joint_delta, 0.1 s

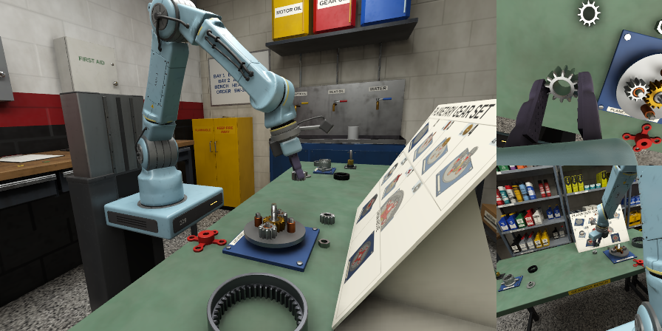R joints 27 24 21 112 -4 34 134, 560 -56 119, 30 14 -94, 42 -91 0, 32. Torso joints 495. Camera 698 -627 256, -42 88 -20, 90 42 -3

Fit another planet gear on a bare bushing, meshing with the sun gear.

R541481475522527491497468
